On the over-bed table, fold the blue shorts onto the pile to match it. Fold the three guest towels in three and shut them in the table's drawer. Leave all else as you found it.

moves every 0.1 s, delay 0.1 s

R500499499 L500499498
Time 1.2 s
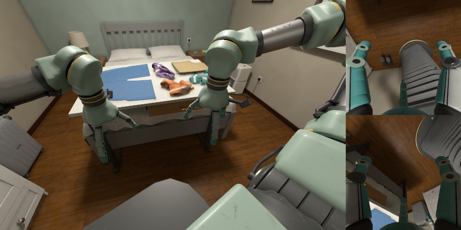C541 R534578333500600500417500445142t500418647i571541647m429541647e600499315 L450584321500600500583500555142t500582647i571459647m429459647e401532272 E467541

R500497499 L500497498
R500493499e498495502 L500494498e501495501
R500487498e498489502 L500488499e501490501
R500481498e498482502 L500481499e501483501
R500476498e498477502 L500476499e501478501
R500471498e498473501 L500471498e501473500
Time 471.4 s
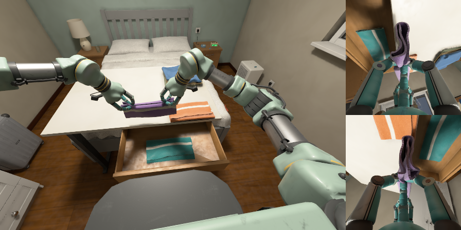C548 R498603368459590517467503406005t500490645i506510644m491506646e579571327 L452603361533590528441497581005t500510646i509492647m491497647e390528292 E492548

R533502485 L528502484
R530503487 L525503486e513495509
R526503488 L521503488
R518502492 L514502491
hold
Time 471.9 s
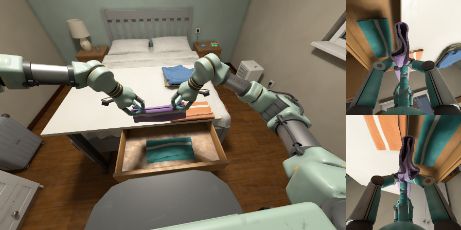C548 R509604362459590516467503405005t500490645i506510644m491506646e592573322 L464605356533590528441497581005t500510646i509492647m491497647e395526295 E492548

hold
hold
hold
R509505496 L504506496
R516513493 L511514492
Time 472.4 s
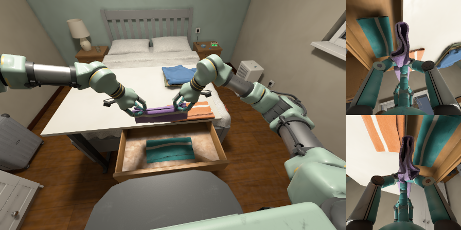C548 R511605362459590516467502405005t500490645i506510644m491506646e594574321 L465605355533590528441497581005t500510646i509492647m491497647e396526296 E492548

R521523491 L516524490
R521528492 L516529491
R516531494 L511531494
R511532497 L506532496
R506532500 L501532499
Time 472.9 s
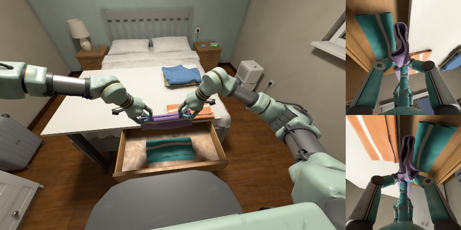C548 R517616359459590516467502405005t500490645i506510644m491506646e600579316 L472616352533590528441497581005t500510646i509492647m491497647e399531300 E492548

R503532502 L498532501e505523507
R502531503 L496532502e506523507
R501531503 L496532502e504522505
R502532500 L497532500e505522505
R503532497 L497532497e504524504
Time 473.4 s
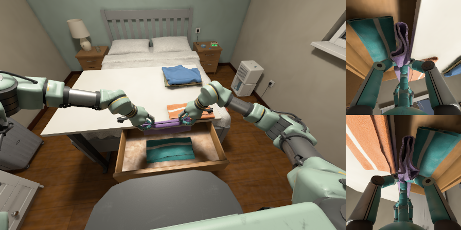C548 R518630360459590516467502405005t500490645i506510644m491506646e600587312 L472631353533590527441497581005t500510646i509492647m491497647e402541303 E492548

R504531494e498520489 L498531493e503523503
R504529491e498513493 L498530489e501523501
R504528487e501519487 L498528486e500523500
R505527484 L499527483e498524498
R505525480 L499525480e497522497
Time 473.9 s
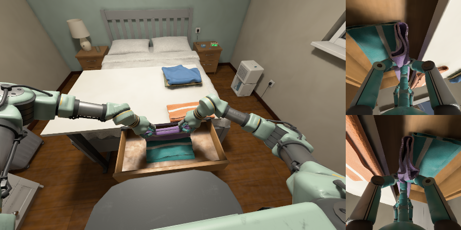C548 R518644357459590516467502405005t500490645i506510644m491506646e600594308 L473644350533590527442497581005t500510646i509492647m491497647e403550304 E492548

R505524478 L500525477e497524496
R506523477 L500524476e496523495
R506523476 L500523475e497523495
R506522476 L500522475499499500500e497520495
R506521476499500499500 L500521475
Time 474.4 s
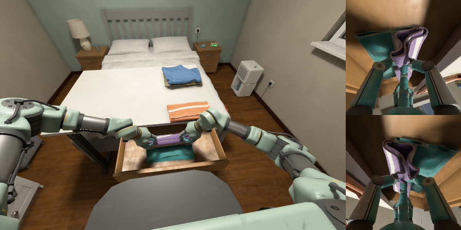C548 R520655347459590516467502406005t500490645i506510644m491506646e603601301 L474655341533590528441497581005t500510646i509492647m491497647e401560302 E492548

R506520475498501499500 L500520474498499500500
R506519475 L500519474
R506515477498501499500 L499516477
R506511483 L499512482499500500500
R504506490 L498506489
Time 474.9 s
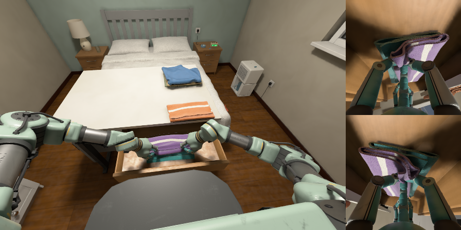C548 R521663337460590514467500406005t500490645i506510644m491506646e605606294 L475664331534590526441499581005t500510646i509492647m491497647e400570300 E492548

R503503495500500499500
L497500497499499501500
hold
hold
R503499499t500525483i475479475 L497500497t500474482i467522470m535518470
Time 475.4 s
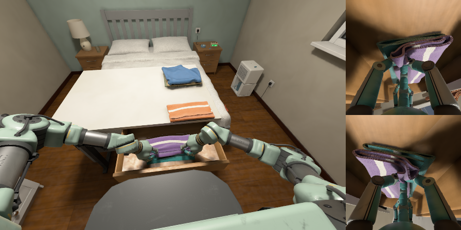C548 R521664335460591514467500405005t500490645i506510644m491506646e606607292 L476665329534591525441500581005t500510646i509492647m491497647e400572299 E492548

R503499498499501499500t500516490i484484485m522487483 L497499496499499500500t500483488i477516480m524512480
R504499497498501499500t500496498i503496497m501499496 L497499495498499500500t500504497i498504494m502499494
R504499496t500482501i518504502m485508500 L497499495t500518500i515494499m485490499
R504498496498500499500t500480501i521506502m483509500 L497499495498500501500t500521501i517493500m483488500e502495503
R502498496t500482501i522507503m483510501 L498499495498500500500t500519502i517493501m482488502e502495503
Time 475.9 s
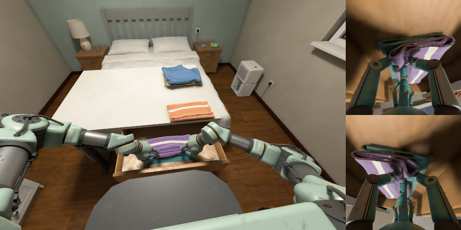C548 R522665334460591512467498406022t500480646i514510645m484509645e606606292 L475665328534591524441501580021t500520645i516490645m484492645e399572299 E492548

R500498496498500499500t500488500i510504501m491505501 L500498495498500500500t500513501i509496501m491494501
R500499496t500493500i502501500m498501500 L500498496i502499500m498499500
Rt500498500i496498499m503499500 L500498495498500500500
R500499496499500500500t500514496i483491493m516491494 L500499495m502501500
R500499496498500500500t500526491i472484485m528484486 L500499495498500500500t500499500
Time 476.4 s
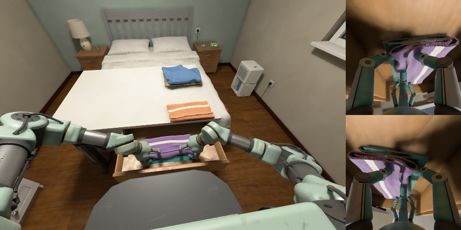C548 R522664333461592510467496406047t500465646i526515646m474515646e607606293 L475665326534592521441504580049t500536646i527485646m473485646e399570299 E492548

R500498495t500529487i469483480m531482480 L500499495t500498500
R500498496498500500500t500518493i482490490m518489489 L500498495498500500500i496502499m504502499
R500498496t500507499i493496499m506497499 L500499495t500486496i481511493m518510493
Rt500501502i499500503m500501503 L500499496t500475490i470517483m530517483
Rt500501501i501501503m499502503 L500499497499500500500t500473488i470517481m529517481
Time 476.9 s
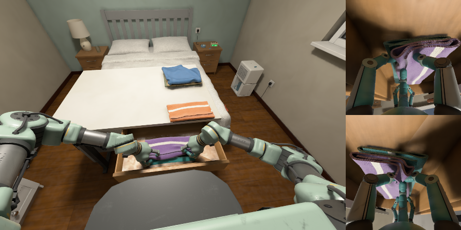C548 R523664332461592508467494406008t500484643i508505639m491504640e607606293 L475664324534592519441505580028t500528645i517490643m483490643e399569299 E492548

R500499498t500503501i500500503m500501503 Lt500486495i485508492m515509492
Ri500499503m500501503 Lt500498501i494502500m506501500
Rt500501501i501499502m499501502 Lt500501502i498500502m502499502
Ri502500502m498502502 Lt500502502i500499502m501498502
Lt500501502i500499502m500498502
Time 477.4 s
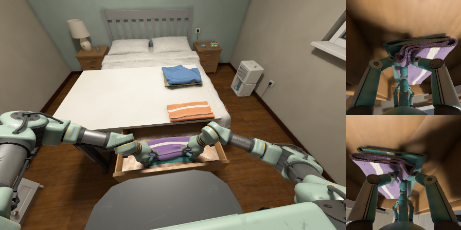C548 R523664331461592508467494406011t500484645i510507644m489506644e607606293 L475664324534592518441506580011t500519643i510495642m490496642e400569300 E492548

R499499500t500500501i502500501m498502501 L499499500t500501502i501499502m499498502
R498500500m498501501 L498499500i501499502m499498502
Lt500501501m499498502
L499499499i501499501m499499501
Ri501499501 Lt500501501m499499501
Lm499499501
Li501500501
hold
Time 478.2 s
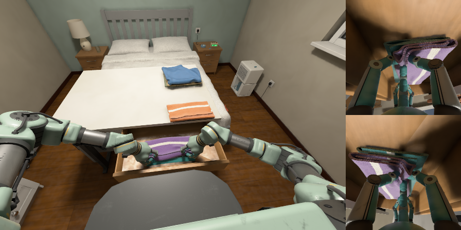C548 R522664332461592508467494406015t500483646i513508646m487508645e606606293 L475664324534592518441506580018t500521646i513492646m487493646e399569299 E492548

R500494499 L500494499
R500486499 L501486500500500499500
R500478500 L501478500
R499475500499499500500 L501475500501500499500e497482502
R499474500 L501475500e498480503
R499474500 L502475500
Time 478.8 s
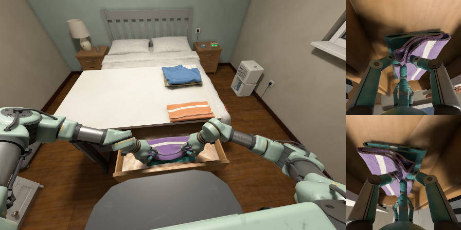C548 R522658332461592507467493406015t500483647i513507647m487508646e607604294 L475658325535592519441506580018t500521646i514492646m487492646e398566299 E492548

R499480500 L501480500
R500488500 L501488499
L500495499t500507500i510494500m489494500
L500498498500500499500t500509500i512493500m487493500
R500498499
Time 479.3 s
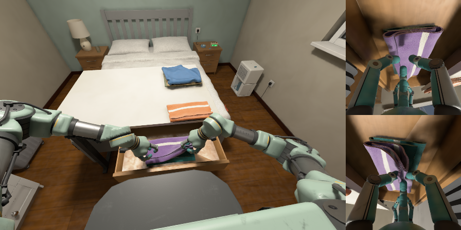C548 R522652332461592506468493406015t500483647i513507647m487508646e608600297 L476652325535592519441506580027t500524646i518490646m483490646e397560300 E492548

hold
Rt500499500i502501500m498501501
Rt500491500i509506500m491505501
R501495501t500492500i508505500 L501495501t500508500i507496500m493496500
R503488504501500500500t500485500i514508500m486508500 L503488504
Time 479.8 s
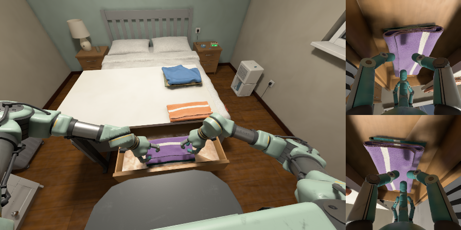C548 R522652332461592506468493406025t500479647i517510646m483510646e608600297 L476652325536591519441507580043t500530646i526485646m474485646e397560300 E492548

R506478510t500485500i514508500m486508500 L507478510
R509468515502500500500 L511468515501500501500e512472511
R512463519m494503500 L514463520i501499500
R514462521502500500500 L515463522502501501500
R516466523 L517467523
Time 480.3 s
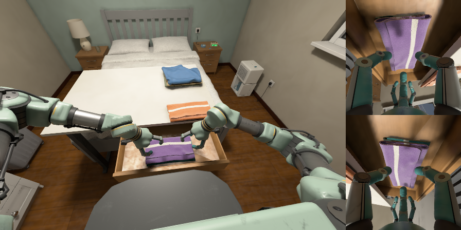C548 R526640338461592508468495406059t500462647i532519646m468519647e610595300 L479640331535592520441505580058t500538646i532482646m468482646e400552303 E492548

R515471523502500500500 L517472523
R516479524 L518479524501500500500
R517486525 L519486525502500500500
R518491525501500500500 L520491526e525494512
R518494526 L522494527e529497513
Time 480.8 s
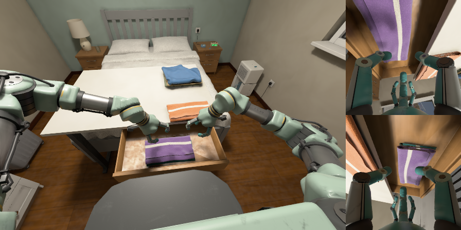C548 R533630349461592510468497405059t500462647i533519646m468519647e613587303 L487631342535591521441504581059t500538646i532481646m468481646e408544307 E492548

R519495527502500500500 L522495529501500500500e528500512
R519496528 L524496529502500500500
R520495529502500500500 L524496530
R521497529 L526497530
R522497530502500500500 L527497532501499500500
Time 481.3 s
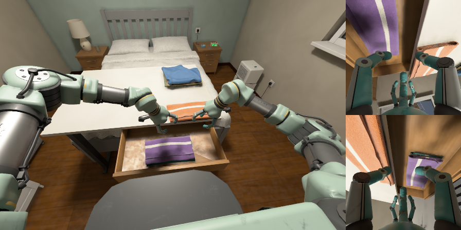C548 R541629361461591512468498405059t500462647i533519646m468519647e613583304 L497630355535591523441502581059t500538646i532481646m468481646e420544312 E492548

R523497530 L528498533502499500500
R521497528 L526498530
R517497523501501500500 L522498525502500500500
R511498515 L515498517
hold
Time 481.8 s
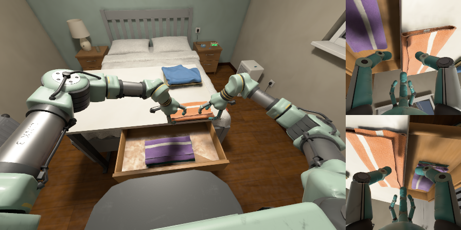C548 R550629374460591513467499405059t500462647i533519646m468519647e612580307 L509629369534591524441501581059t500538646i532481646m468481646e434548316 E492548

R501498501501500500500
R499498499
hold
hold
hold
R500501502 L500500501
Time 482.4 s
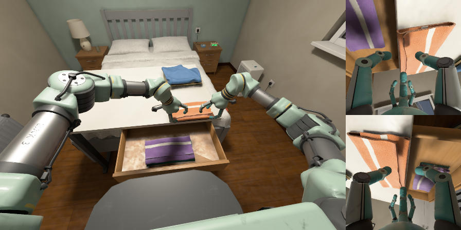C548 R551629375460591514467500406059t500462647i533519646m468519647e612580307 L510629371534591525441500581059t500538646i532481646m468481646e437549316 E492548

R500503506 L500502504
R501507510 L501506507
R501509512 L500509509
R502512510 L500512508
R501513507 L500513505
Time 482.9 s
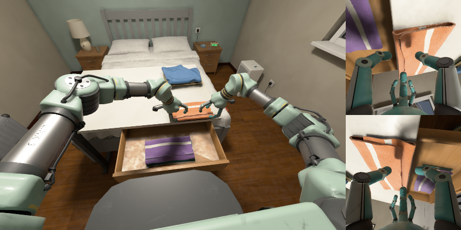C548 R552632379460591514467500405059t500462647i533519646m468519647e610581309 L510632374534591524441501581059t500538646i532481646m468481646e439552316 E492548

R500515503 L500515502
R500516501 L500516499
R499514499 L499514499
R499511498 L499511498
R499506498
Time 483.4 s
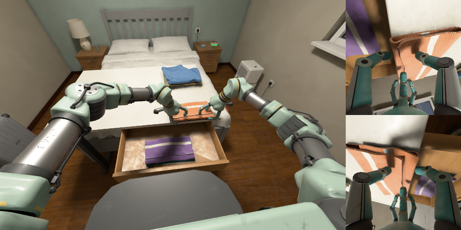C548 R552639381460591514467500406059t500462647i533519646m468519647e607584309 L511639375534591524441501581059t500538646i532481646m468481646e442558316 E492548

L499502498
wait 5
L499498498
R499497498
hold
hold
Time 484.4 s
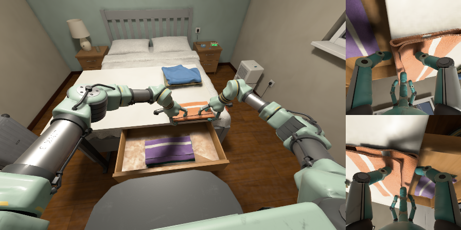C548 R552640381460591514467500406059t500462647i533519646m468519647e607585309 L511640375534591525441500581059t500538646i532481646m468481646e442559316 E492548

R499498499 L499498498
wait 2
R499499500t500505500i496498500m504498500 L498499499t500496500i496502500m503502500
R500500501 L497499500
R500500502t500505500i496498500m504498500 L497500500t500496500i496502500
R501500502t500505500i496498500m504498500 L497500500t500496500i496502500m503502500
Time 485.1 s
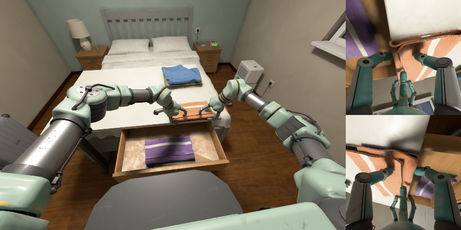C548 R552640381460591514467500405052t500466647i530517646m470517647e606584309 L510640375534591525441500581053t500534646i529483646m470483646e442559316 E492548

R501500502t500505500i496498500m504498500 L497500500t500496500i496502500m503502500
R501500501t500505500i496498500m504498500 L497500501t500496500i496502500
R500500501t500505500i496498500m504498500 L496500502t500496500i501500500m503502500
R500500502t500505500i496497500m504498500 Lt500496500i501501500m503502501
R501500503t500505500i496497500m504497500 L497501503t500496501m503501501
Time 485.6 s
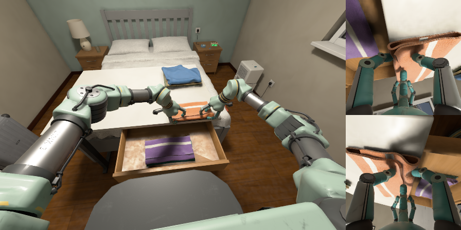C548 R553641383460591514467500406040t500473647i525515646m476514647e605584310 L509641376534591524441501581045t500529646i527481647m474485646e442560316 E492548

R501500503t500505500i496497500m504497500 L497501502t500496501m504502501
R500500502t500505500i496497500m504497500 L496500502t500495500i500503500m505502500
R500500502t500505500i496497500m504498500 L496500502t500494500i501504500m505503500
R501500502t500506500i496497500m504498500 L496500503t500494500m505503500
R501500502t500506500i496497500m504498500 L496501503t500494500m505503500
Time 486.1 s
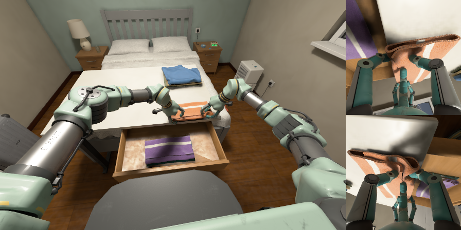C548 R553641385460591514467500406027t500480647i519512647m481511647e604584311 L508641377534591524441501581039t500522647i529477647m480488647e442561316 E492548

R501500502t500506500i496497500m504498500 L496501503t500494500m505503500
R500500502t500506500i495496500m505497500 L496501503t500494500i502507500m505503500
R500500502t500507499i495496500m505497500 L496501503t500494500m505503500
Rt500507499i495496499m505497500 Lt500494499m505503499
Rt500508499i494495499m505497500 Lt500493499i502508499m506503499
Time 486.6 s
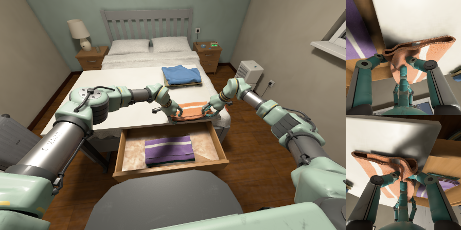C548 R554641386460591514467500406015t500487648i515510648m487507647e603584312 L508641379534591524441501581030t500514647i529473647m486492647e442561316 E492548

Rt500503499i498497498m506497499 Lt500494500i503509500m505503500
Rt500501499m506496499 Lt500495500i503508500m505503500
Rm507496499 Lt500495500i504508500m505503500
Lt500494499m506503499
Ri499497499m507496499 Lt500494499m506504499
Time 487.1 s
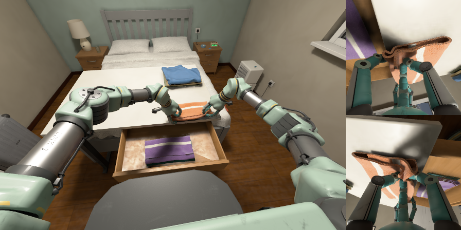C548 R554641386460591514467500406010t500488647i515511647m492504648e603584312 L508641379535591524441501580022t500507647i531473646m492495648e443562316 E492548

Rm508496498 Lt500494499i504508500m506504499
Rt500508496i491493495m511494493 Lt500497499
Rt500519490i478485486m523487482 Lt500487492i488517496m517511488
R500497499t500527482i467480474m532482469 L498498499t500477484i473524488m529518474
R500493500t500526482i466480472m533482467 L498494500t500471478i465529481m536523463
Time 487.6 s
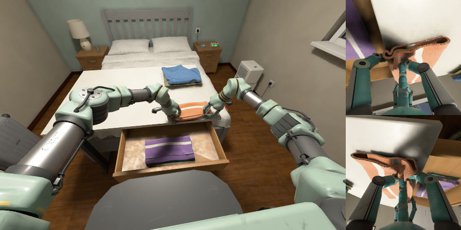C548 R554642386460591514467500405003t500492646i514508646m496501647e603584312 L508641379535591524441501581018t500503647i531474646m495494649e443562316 E492548

R500487500 L498488502t500473480m534524464
R499484501m533483468 L498482505t500476482m533526465
R499481500 L498480502t500476482i477518486m534528464
R499481500m533482468 L499480499
R500482499 L499482497t500476482
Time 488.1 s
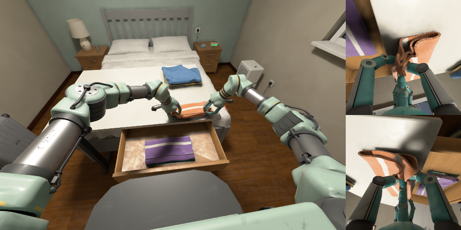C548 R554637386460591514467500406002t500493645i513508646m496501647e604582312 L508636379534591524441501580007t500498644i520486642m497491648e442558316 E492548

R499486499 L499486497
Lt500475482
R499495499 Lm535527464
hold
Lt500475481
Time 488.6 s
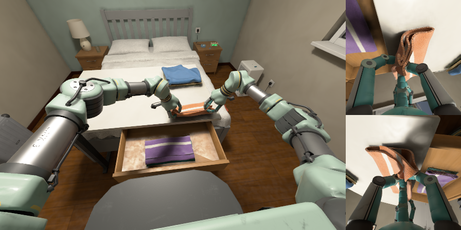C548 R554633386460591514467500406002t500493645i513508646m496501647e605579313 L508633379534591525441500581008t500498645i519486643m496491648e441555316 E492548

L499498498i477516486
R500497499 L499497498
R500493499 L499492499
R499487501 L499486500m536528463
R499479501 L499479502
R499473502 L498474502
